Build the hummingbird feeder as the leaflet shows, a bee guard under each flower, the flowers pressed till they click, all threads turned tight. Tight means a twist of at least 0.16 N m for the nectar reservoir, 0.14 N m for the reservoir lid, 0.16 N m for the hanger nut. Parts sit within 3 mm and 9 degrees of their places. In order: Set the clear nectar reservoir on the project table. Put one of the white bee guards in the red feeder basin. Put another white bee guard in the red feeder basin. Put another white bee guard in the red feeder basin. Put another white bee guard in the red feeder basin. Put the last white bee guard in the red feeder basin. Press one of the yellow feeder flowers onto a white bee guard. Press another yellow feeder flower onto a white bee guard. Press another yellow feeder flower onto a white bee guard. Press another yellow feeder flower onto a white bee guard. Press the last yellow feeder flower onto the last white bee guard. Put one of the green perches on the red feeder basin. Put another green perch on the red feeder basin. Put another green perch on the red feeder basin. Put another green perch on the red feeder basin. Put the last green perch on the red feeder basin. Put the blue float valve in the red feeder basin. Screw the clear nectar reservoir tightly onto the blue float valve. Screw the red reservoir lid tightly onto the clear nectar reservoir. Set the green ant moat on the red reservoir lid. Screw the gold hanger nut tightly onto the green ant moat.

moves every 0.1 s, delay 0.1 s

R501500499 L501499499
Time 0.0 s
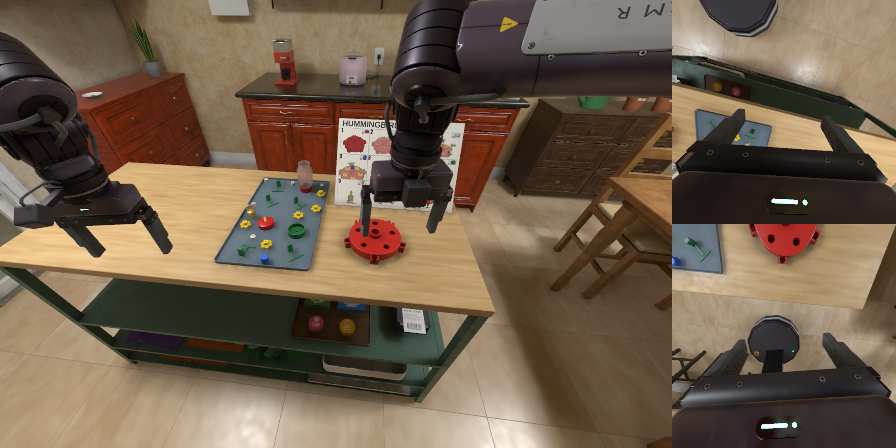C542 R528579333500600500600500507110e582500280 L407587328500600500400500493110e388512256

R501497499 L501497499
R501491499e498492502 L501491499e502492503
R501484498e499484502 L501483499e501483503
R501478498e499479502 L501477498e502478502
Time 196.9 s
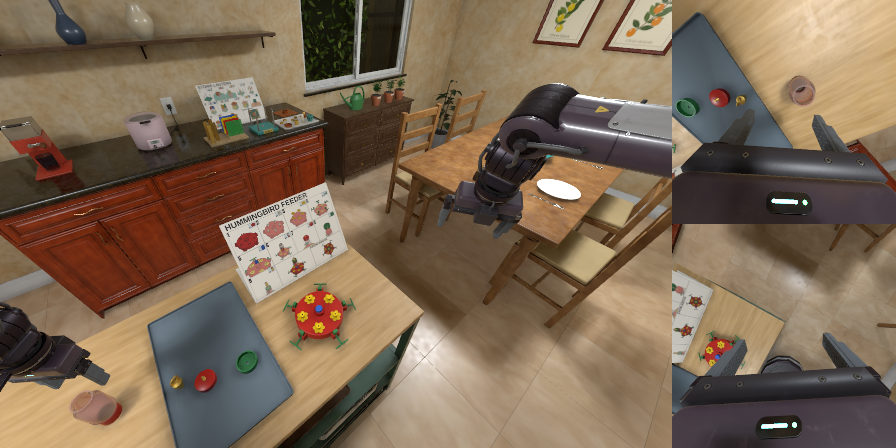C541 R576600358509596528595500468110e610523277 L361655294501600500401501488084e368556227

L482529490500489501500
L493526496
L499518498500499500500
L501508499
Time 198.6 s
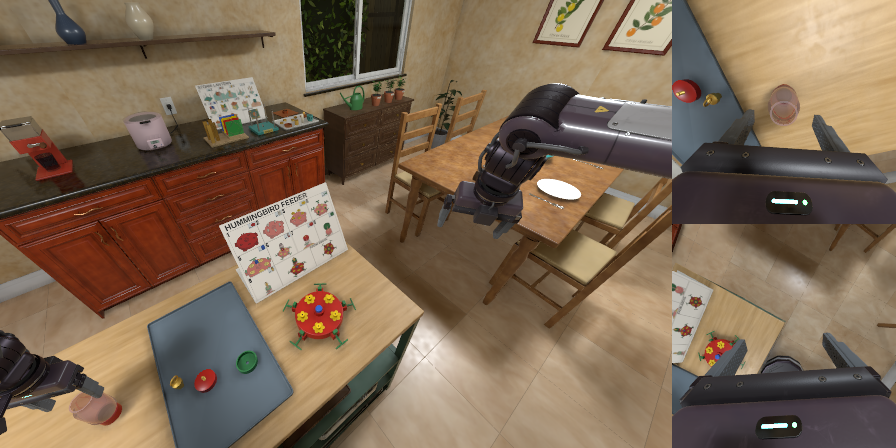C542 R576600358509596528595500468110e610523277 L354668291500600500404501474084e368558230

L502517499
L501521499
L501523499e501505518
L501522499
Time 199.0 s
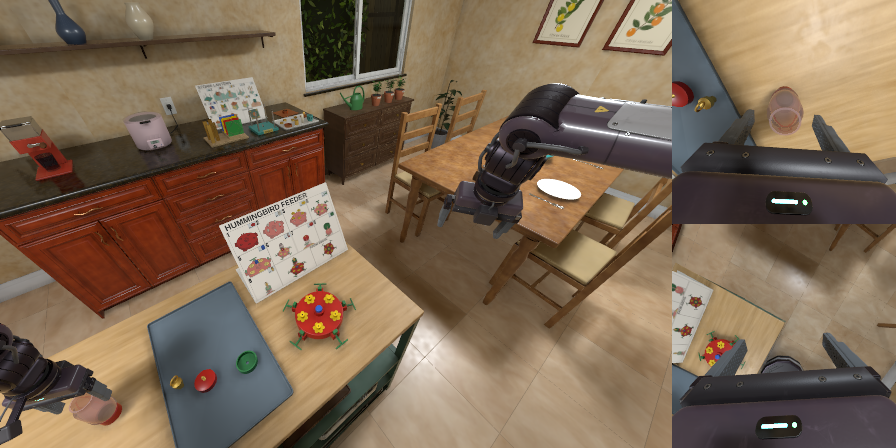C542 R576600358509596528595500468110e610523277 L355676291500600500404500474084e368560234

L501518500500500500471
L501513498
L501507499
hold
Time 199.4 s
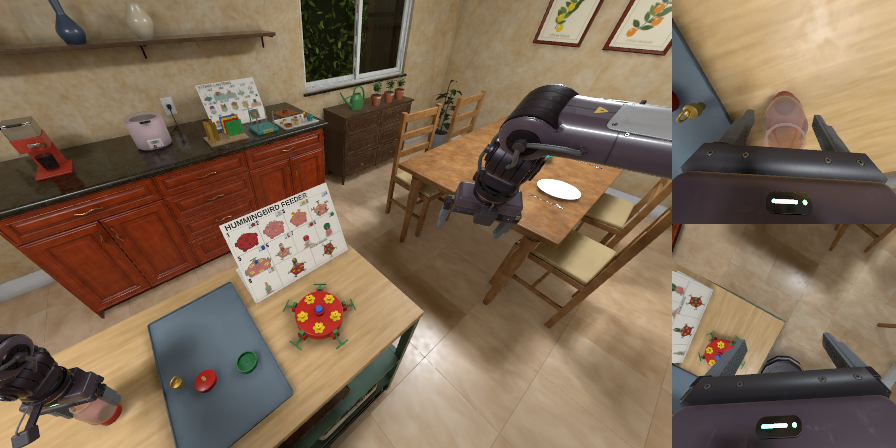C542 R576601358509596528595500468110e610523277 L355685291500600499404500474084e369562239

hold
hold
L501499499501500500497
hold
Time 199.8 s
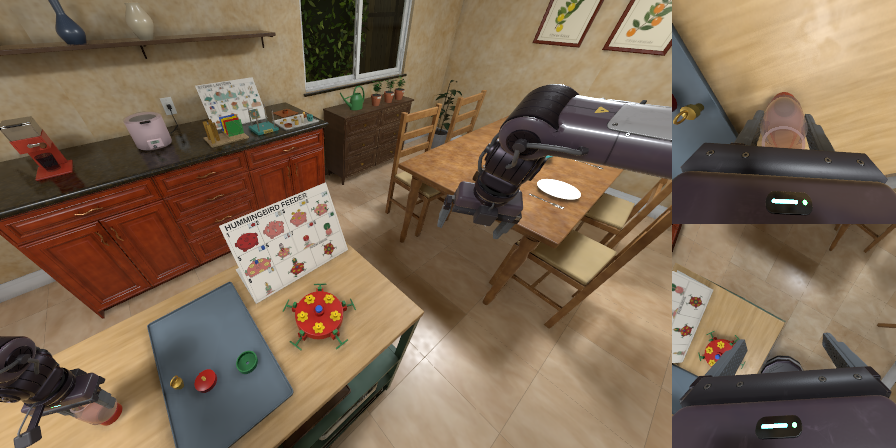C542 R576600358509596528595500468110e610523277 L355685291500600500404500474057e369562240

hold
hold
hold
L501491500
L502481500
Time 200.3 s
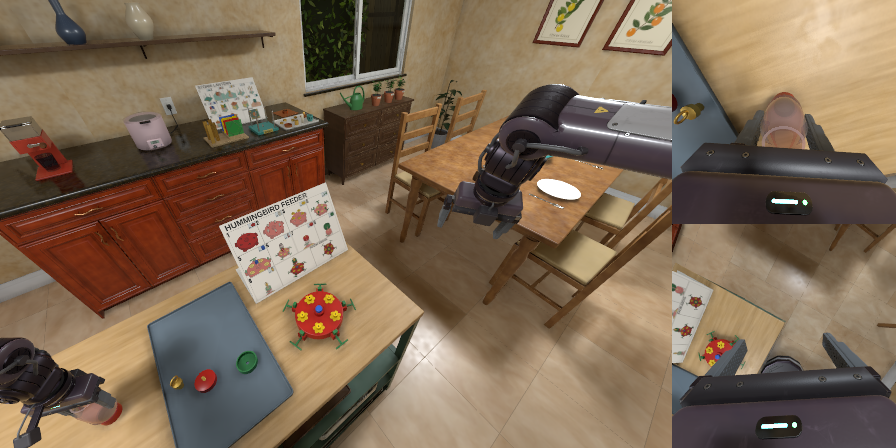C542 R576601358509596528595500468110e610523277 L355685290500600500404500474057e369562239

L507468502
L515458506
L529461513
L541472520
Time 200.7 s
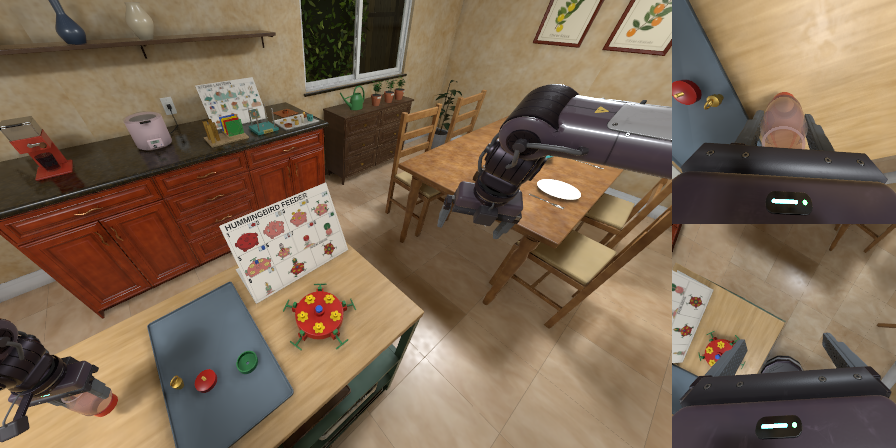C542 R576600358509596528595500468110e610523277 L359671293500600501404500473057e368559233

L551486526499500500500
L558496530
L560500530e507503541
L560499529
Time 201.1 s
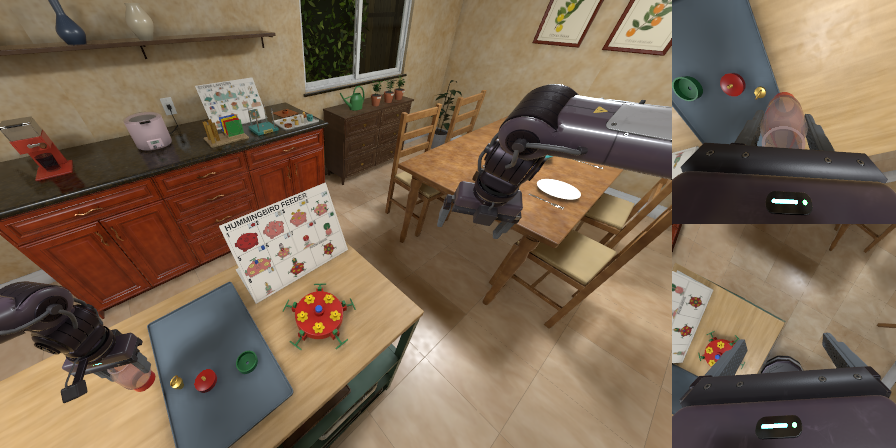C542 R576601358509596528595500468110e610523277 L382666305500600500404500473057e369559240

L559498529
L559499527
L559499528e523507548
L559499529e529506550
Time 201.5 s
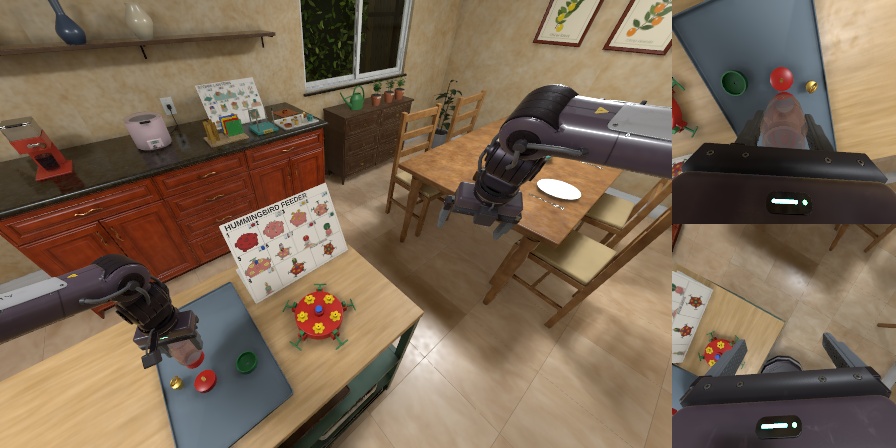C542 R576601358509596528595500468110e610523277 L408666318500600500404500473057e375562259

L559499530e533507547
L559500530e538508545
L558500528e543508543
L559499529
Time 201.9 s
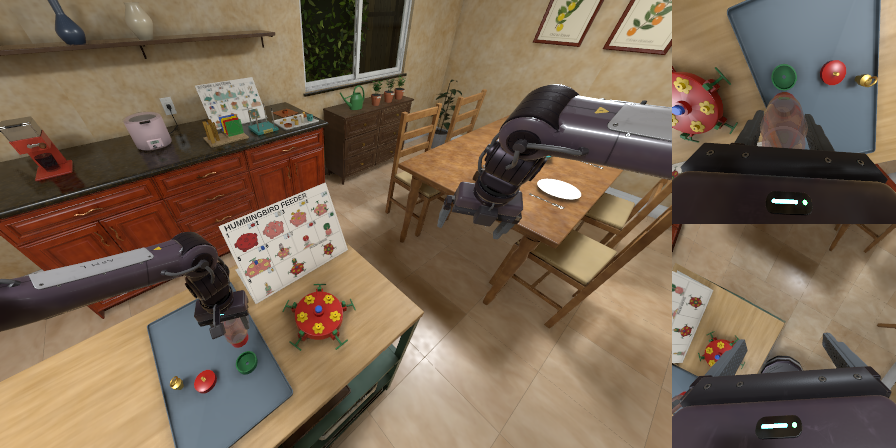C542 R576601358509596528595500468110e610523276 L434666332500600499404500473057e389564279

L559498529
L558499528
L558499529
L557500528e568503523
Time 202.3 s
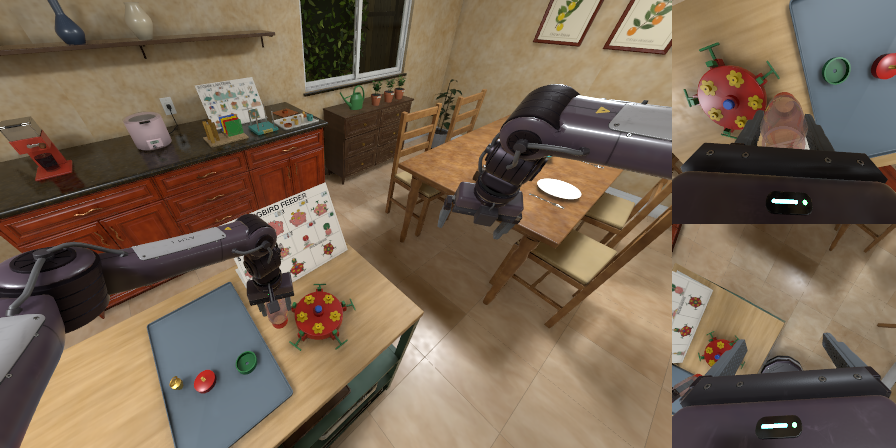C542 R576601357509596528595501468110e610523276 L461666345500600499404500473057e410568294

L552500525
L544501522
L530505514
L516507508
